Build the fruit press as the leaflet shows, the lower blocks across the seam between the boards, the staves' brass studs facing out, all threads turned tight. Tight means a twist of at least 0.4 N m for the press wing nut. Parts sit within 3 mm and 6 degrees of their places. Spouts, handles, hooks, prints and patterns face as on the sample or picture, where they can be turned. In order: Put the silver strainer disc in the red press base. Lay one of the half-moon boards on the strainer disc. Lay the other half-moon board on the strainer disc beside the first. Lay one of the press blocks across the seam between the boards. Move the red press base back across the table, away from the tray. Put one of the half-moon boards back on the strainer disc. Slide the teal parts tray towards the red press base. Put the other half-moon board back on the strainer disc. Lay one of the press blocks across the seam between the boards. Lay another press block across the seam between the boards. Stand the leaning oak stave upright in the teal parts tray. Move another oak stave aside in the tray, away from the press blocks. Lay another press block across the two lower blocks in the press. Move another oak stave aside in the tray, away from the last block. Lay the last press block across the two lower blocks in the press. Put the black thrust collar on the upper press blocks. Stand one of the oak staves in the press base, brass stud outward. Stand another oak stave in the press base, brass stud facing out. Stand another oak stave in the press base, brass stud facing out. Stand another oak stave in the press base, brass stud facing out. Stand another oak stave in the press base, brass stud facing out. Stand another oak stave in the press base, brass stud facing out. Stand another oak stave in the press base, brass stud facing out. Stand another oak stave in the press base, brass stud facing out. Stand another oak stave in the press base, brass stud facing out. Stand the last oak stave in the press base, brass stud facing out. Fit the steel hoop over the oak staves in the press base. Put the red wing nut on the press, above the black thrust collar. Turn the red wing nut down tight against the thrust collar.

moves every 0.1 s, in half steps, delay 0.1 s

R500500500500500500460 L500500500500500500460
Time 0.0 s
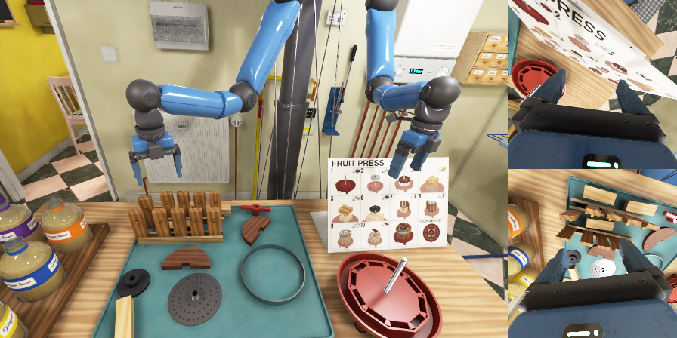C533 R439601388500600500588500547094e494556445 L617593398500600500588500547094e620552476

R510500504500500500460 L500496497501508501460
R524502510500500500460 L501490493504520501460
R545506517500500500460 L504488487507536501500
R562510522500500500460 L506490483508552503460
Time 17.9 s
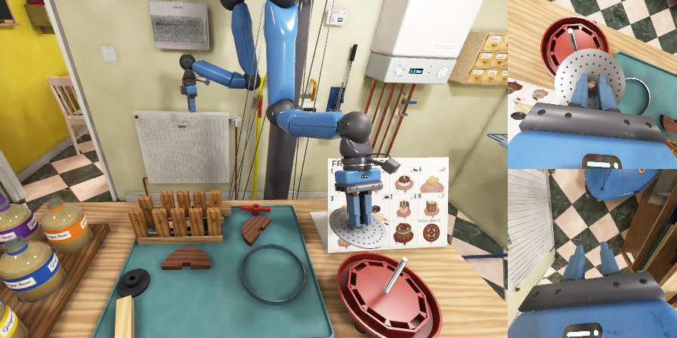C533 R423606553500600500542500409030e499567567 L571604353513587452403500474020e528569451

L548484455499500499500
L552490447
L555500445
L551508449499500499500
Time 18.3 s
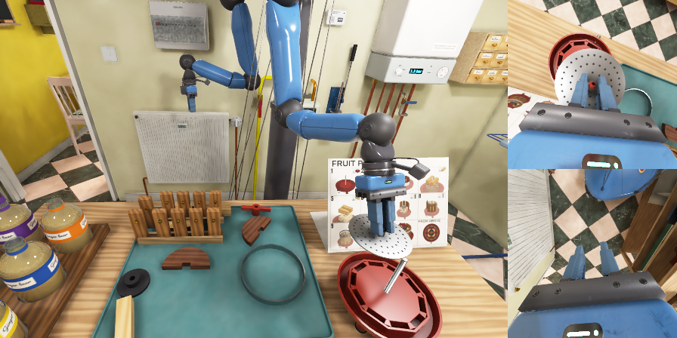C533 R423606553500600500542500409030e499567567 L581602343513586451403500474020e535566440

L539514457
L525516472
L514514486
L506506497
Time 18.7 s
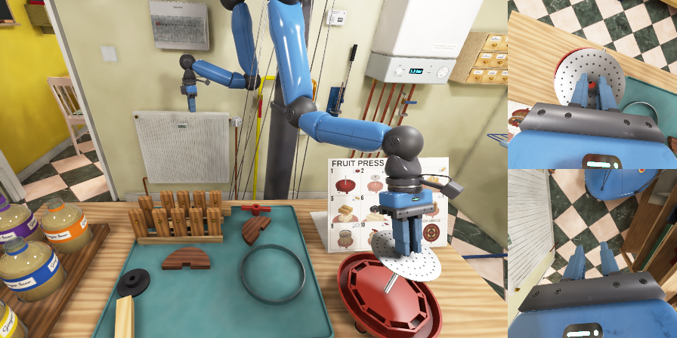C533 R423606553500600500542500409030e499567567 L590605334513586451403500474020e541562431

hold
hold
hold
L500500500
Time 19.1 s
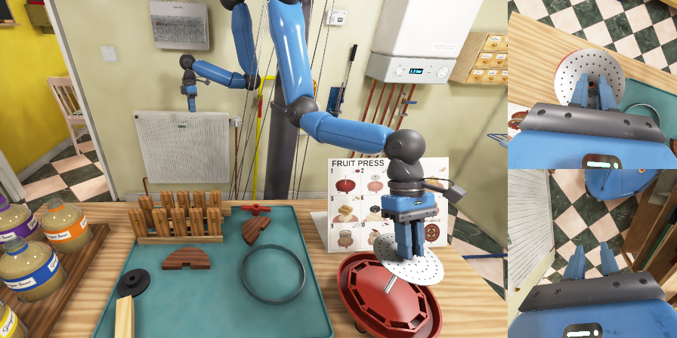C533 R423606553500600500542500409030e499567567 L591606333513586451403500474020e542561430

L500504500
L500508500
L500510500
L500508500
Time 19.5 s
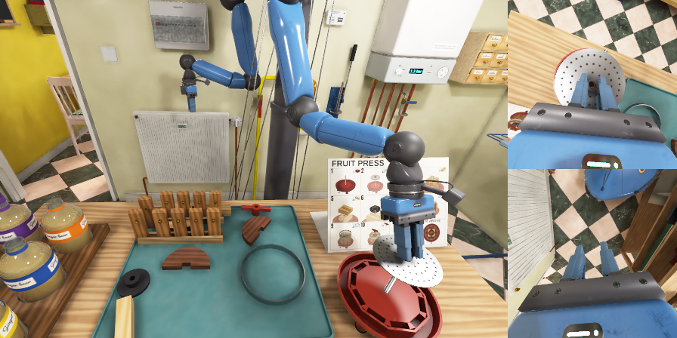C533 R423606553500600500542500409030e499567567 L591607333513586451403500474020e542561430

L500508500
L499506501
L499502501
hold
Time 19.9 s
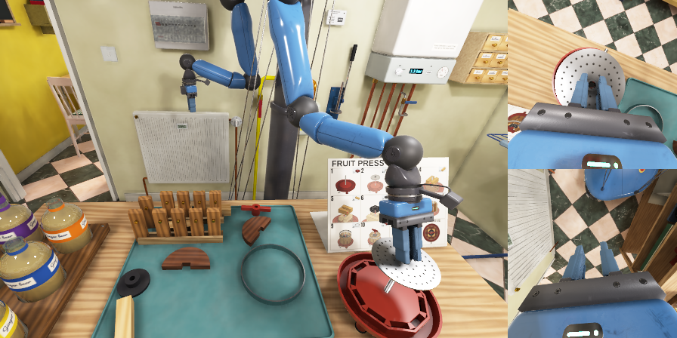C533 R423606553500600500542500409030e499567567 L591609333513586451403500474020e541561430

hold
L501516501
L501538501
L500554500
L500564500
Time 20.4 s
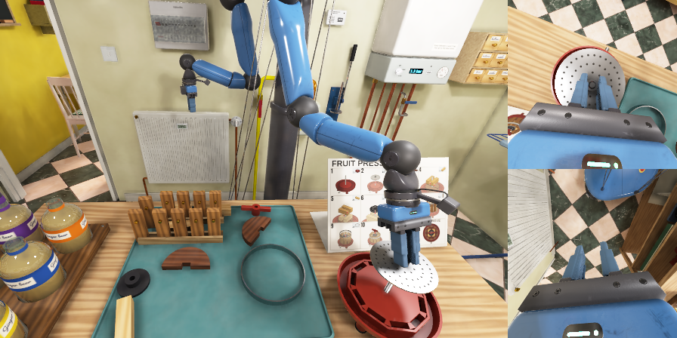C533 R423606553500600500542500409030e499567567 L591614333513586451403500474020e542561430

L499568501
L499568501
L499562501
L500554503
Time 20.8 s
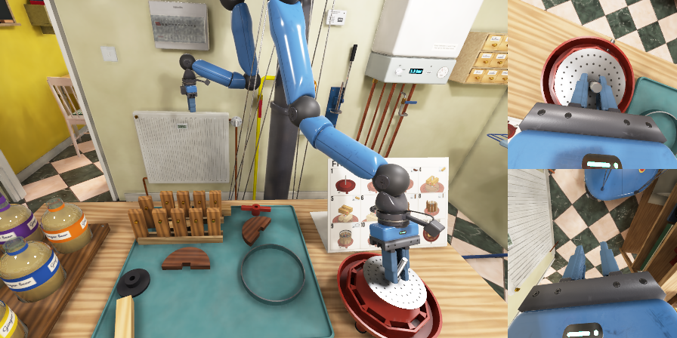C533 R423606553500600500542500409030e499567567 L591629333513586451403500474020e543560428

L501536501
L500520500500500500513
L499508501
hold
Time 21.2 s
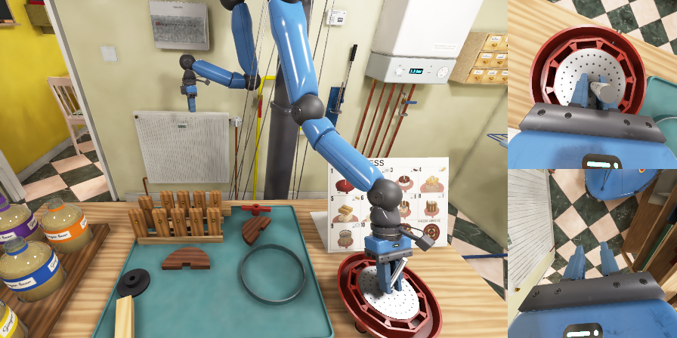C533 R423606553500600500542500409030e499567567 L591638333513586451403500474020e544558426

hold
hold
hold
hold
L500500500
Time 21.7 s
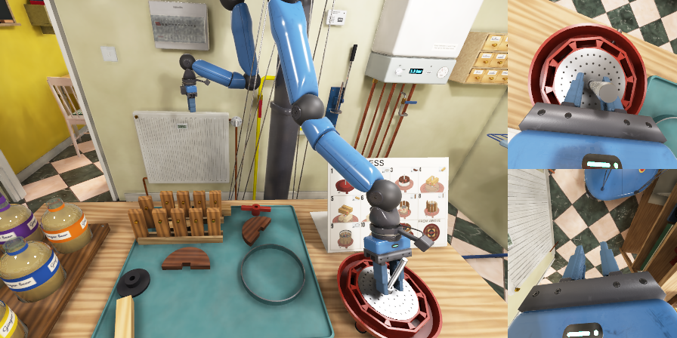C533 R423606553500600500542500409030e499567567 L591638333513586451403500474033e544558426

hold
hold
L499486507
L497474514
L494466523
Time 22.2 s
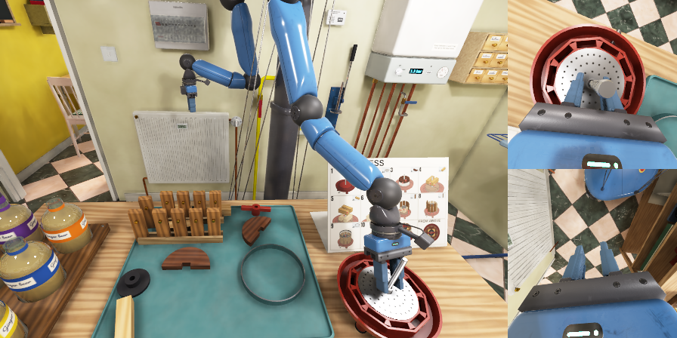C533 R423606553500600500542500409030e499567567 L591636334513586451403500474033e544559427

L493460524500500500540
L489466523500504500540
L483476520500512500540
L466488526501530501540
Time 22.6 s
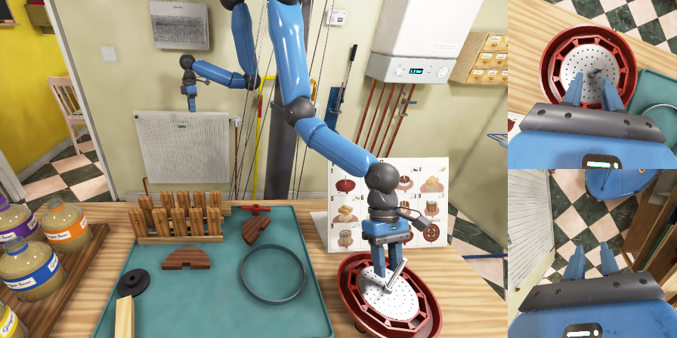C533 R423606553500600500542500409030e499567567 L589629339512586451403501477043e540563434

L448494533504548501530
L434498541506564500500
L428498547507574499500
L428498547507580499500
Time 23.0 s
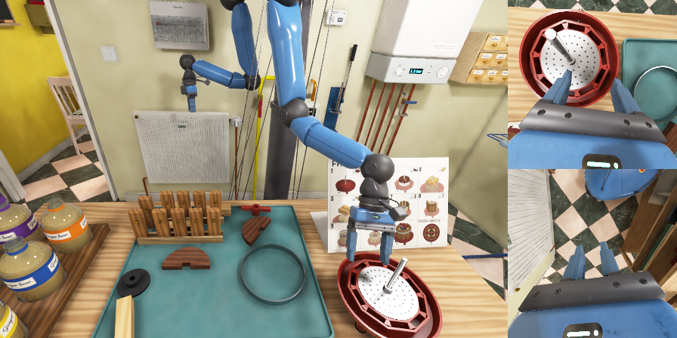C533 R423606553500600500542500409030e499567567 L576627347493588453401501516077e537566440

L429500546508584497500
L435500543507584496500
L439502541506582497500
L442502538507580496500
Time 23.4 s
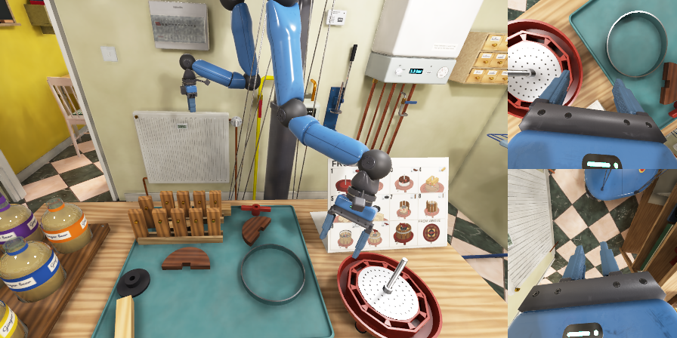C533 R423606553500600500542500409030e499567567 L561627357471590469429501571080e535566442

L445502538506580494500
L446504537503580494500
L448506536501582493500
L448508533501582493500
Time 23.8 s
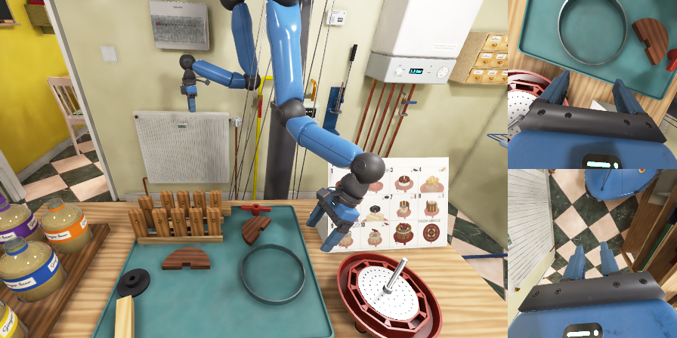C533 R423606553500600500542500409030e499567567 L549628365463593493483501599080e534566440

L449510534501580493500
L451512533499580493500
L452514531497580494500
L455514528497580494500
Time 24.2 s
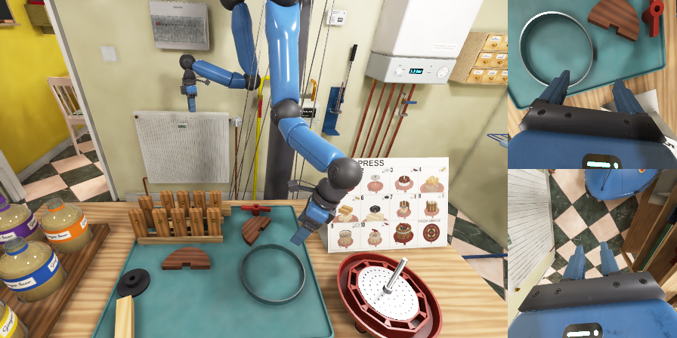C533 R423606553500600500542500409030e499567567 L538631372471595513543500590080e530567439

L455516528494580494500
L452520528493580496500
L452522528494582497500
L451524527494582497500
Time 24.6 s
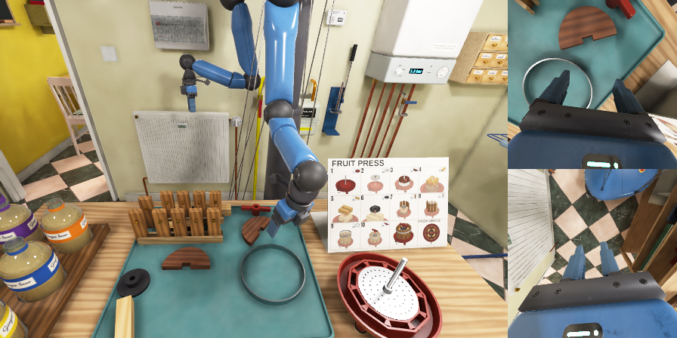C533 R423606553500600500542500409030e499567567 L528635378487596523588500548080e524568442

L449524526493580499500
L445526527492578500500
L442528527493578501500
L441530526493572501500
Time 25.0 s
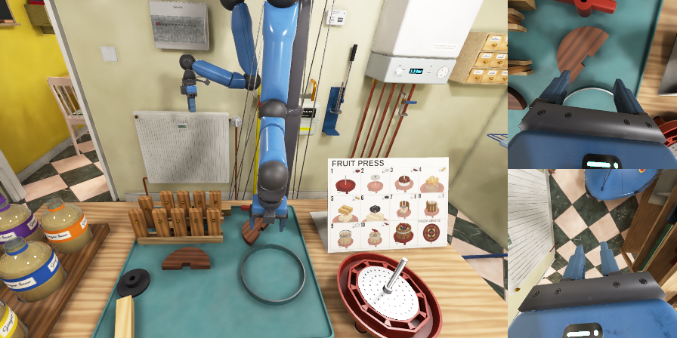C533 R423606553500600500542500409030e499567567 L516640384502598521599500489080e520569449

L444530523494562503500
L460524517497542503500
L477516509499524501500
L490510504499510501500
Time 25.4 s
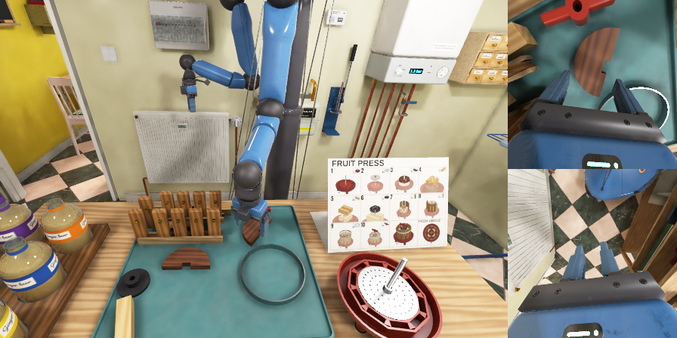C533 R423606553500600500542500409030e499567567 L505646388509598515587500450080e518570455

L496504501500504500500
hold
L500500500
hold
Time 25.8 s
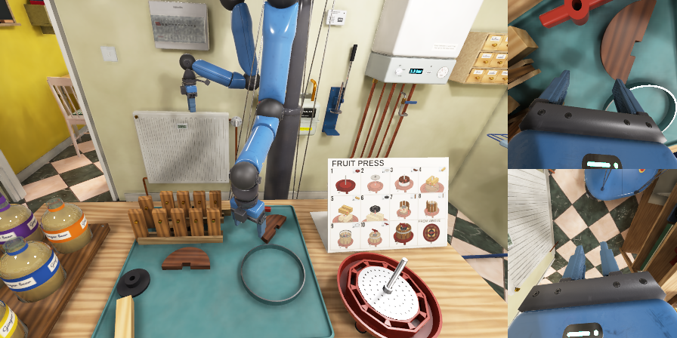C533 R423606553500600500542500409030e499567567 L504647388510598515585500447080e518570455

hold
L520500506
L540500511
L551500514499502501500
L552502513
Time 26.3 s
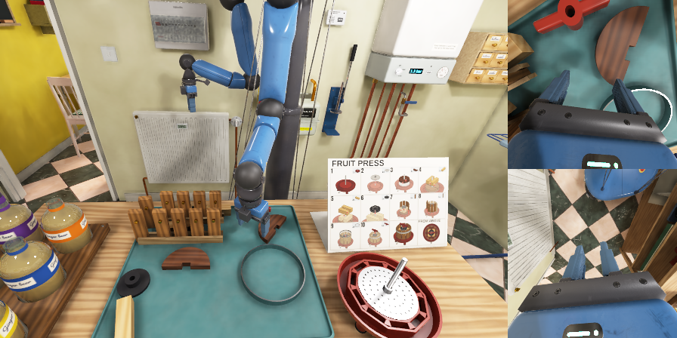C533 R423606553500600500542500409030e499567567 L509647390510598515585500447080e519570457

L542514511500502500500
L527526507
L511528503
L503522500
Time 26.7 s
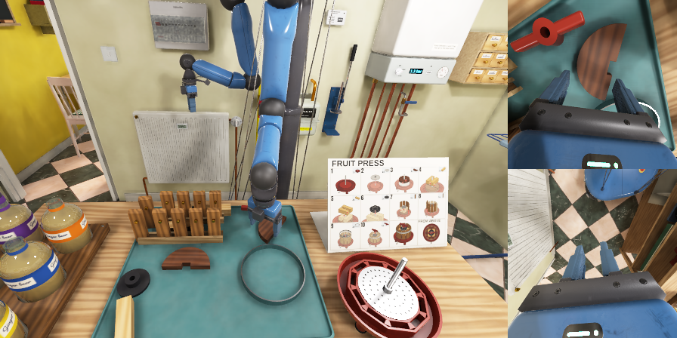C533 R423606553500600500542500409030e499567567 L518650392509599514584500446080e520571460

L500512500
hold
hold
L500498500500500500460
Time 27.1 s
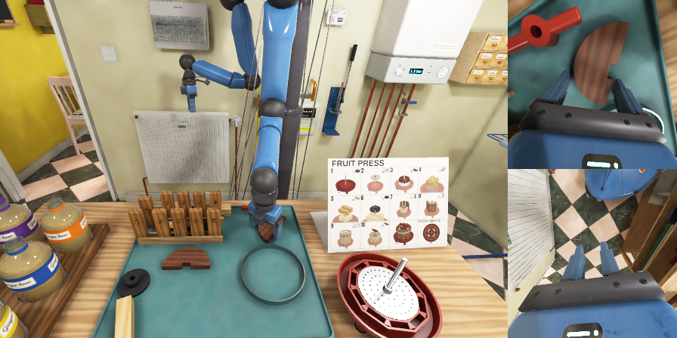C533 R423606553500600500542500409030e499567567 L518654392509599514584500446080e520571459

L500500500500500500460
L499500499500500500460
L500500500500500500460
L500498500500500500460
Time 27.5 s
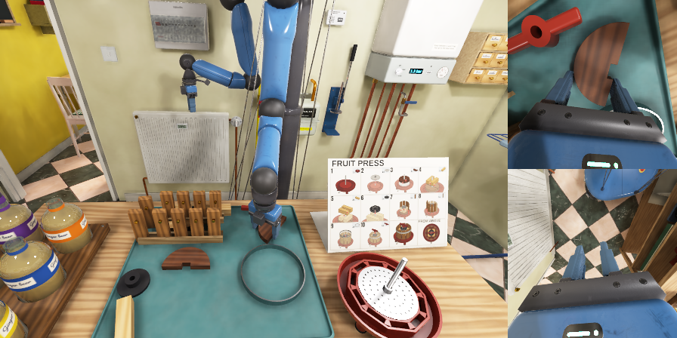C533 R423606553500600500542500409030e499567567 L518654392509599514584500446065e520571459

L500498500500500500490
L500500500500500500490
L500500500500500500490
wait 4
L501482499500502500500
L504462496500506500500
